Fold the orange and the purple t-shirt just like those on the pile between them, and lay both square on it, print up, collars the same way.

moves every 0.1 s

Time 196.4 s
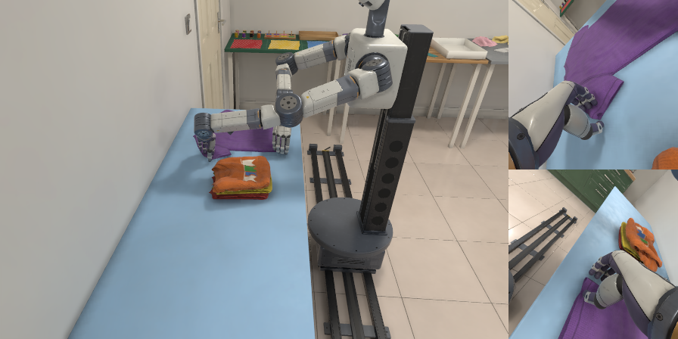C534 R533702596500600499492499400034t515523624i521571625m504571625r487571622l473574610e539642701 L453701581494600500500500400035t515478624i521428626m504428625r488427622l472425609e531638554

hold
R499502501i500499500r500496500l500496500 L499502501t500499500i500501500r500505500l500506500
R500502502t500504500i500497500m500499500r500494500l500494500 L499502502t500495500i500503500m500501500r500507500l500507500
R500502503t500503500i500497500m500497500r500498500l500498500 L500502503t500497500m500503500r500503500l501503500
R500502503m500499500r500497500l500497500 L500502503t500497500i500502500m500501500r500503500l501503500
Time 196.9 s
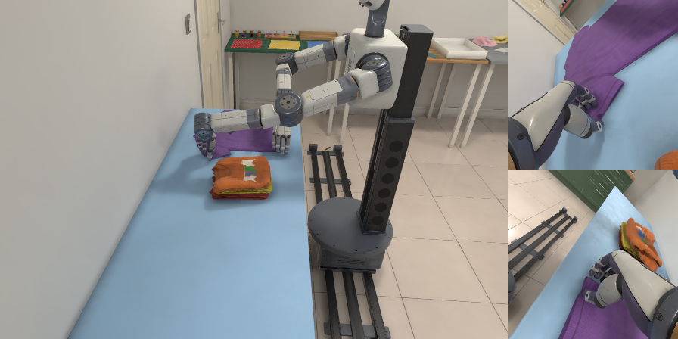C534 R533702596500600500492500400029t515525624i521569625m504570625r487567622l472569610e539642702 L453701581494600500500500400030t516475624i521432625m504429625r488433622l472431609e530638554

R499502503t500502501i500497500m500496500r500499500l500499500 L499502502t499498500i500502500m500504500r500501500l500501500
Rt500502500m500499500r500496500l500496500 L499502502t500497500m500501500r500504500l500504500
R500502503t500502501i500496500m500496500r500499500l500499500 L499502503t500497500i500502500m500504500r500501500l500501500
Rt500503500m500499500r500496500l500496500 Lt500497499m500501500r500503500l500503500
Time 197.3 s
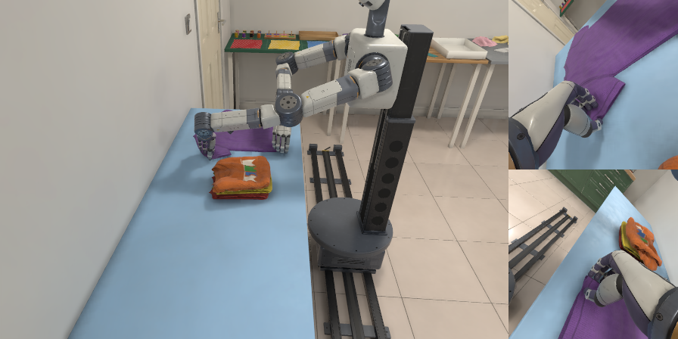C534 R533702597500600500492500400023t515529624i521566626m504567625r487564622l472566610e539642703 L453701582494600500500500400024t515472624i521435625m504432625r488435622l473433609e530638555

R500502502t501508498i500495498m500497499r500496500l500496500 Lt500492498i500503499m500502499r500503500l500503500
Rt501513497i500492498m500496499r500495500l500495500 Lt501487497i500506499m500503499l500503500
Rt501509497i500495498 Lt501489497r500502500l500502500
Rt500504499i500498500 L500501500
